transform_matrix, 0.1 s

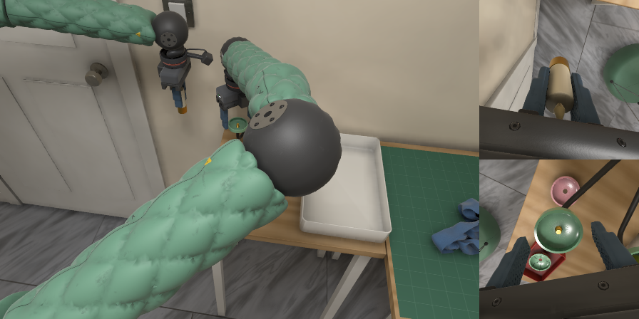R 862 -323 169, 0 0 -100, 80 -60 0, 74. L 825 -162 219, 0 0 -100, -98 -19 0, 24. Camera 164 -612 852, 61 25 -75, 38 -93 0
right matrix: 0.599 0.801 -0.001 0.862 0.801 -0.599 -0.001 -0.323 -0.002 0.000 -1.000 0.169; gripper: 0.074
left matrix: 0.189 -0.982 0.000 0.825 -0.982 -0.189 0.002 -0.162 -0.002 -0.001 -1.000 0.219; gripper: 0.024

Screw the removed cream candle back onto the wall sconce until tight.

right matrix: 0.599 0.801 -0.001 0.854 0.801 -0.599 -0.002 -0.336 -0.002 0.000 -1.000 0.192
left matrix: 0.189 -0.982 0.000 0.825 -0.982 -0.189 0.002 -0.162 -0.002 -0.001 -1.000 0.220; gripper: 0.018
